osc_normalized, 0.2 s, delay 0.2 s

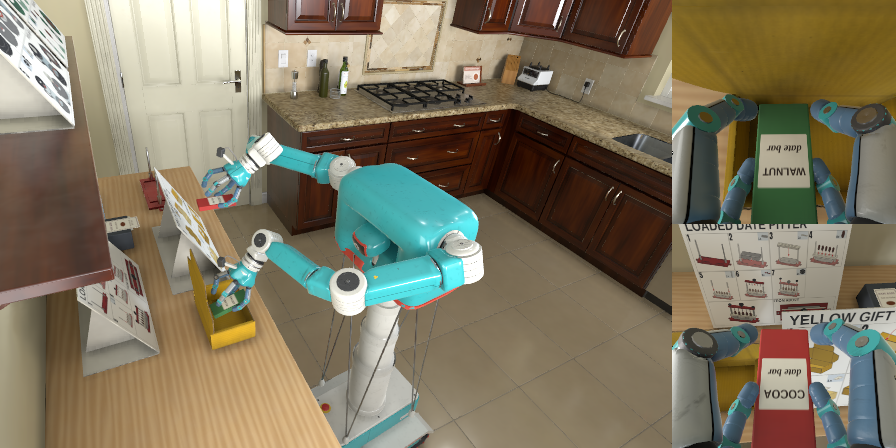R 495 -314 359, 77 -15 -62, -56 -63 -54, 63, tips 0 -36 123, 36 0 123, 0 40 123, -40 0 123. L 554 -116 124, 62 -5 -78, 48 -76 43, 63, tips 0 37 123, 37 0 123, 0 -40 123, -40 0 123. Base. Camera 878 792 1029, -51 -66 -55, -82 56 9

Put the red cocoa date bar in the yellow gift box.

[0.000, 0.000, 0.000, 0.000, 0.000, 0.000, 0.23, 0.000, 0.000, 0.000, 0.000, 0.000, 0.000, 0.000, 0.000, 0.000, 0.000, 0.000, 0.000, 0.016, 0.004, -0.200, 0.000, 0.000, 0.000, 0.23, 0.000, 0.000, 0.000, 0.000, 0.000, 0.000, 0.000, 0.000, 0.000, 0.000, 0.000, 0.000, 0.000, 0.000, 0.000]
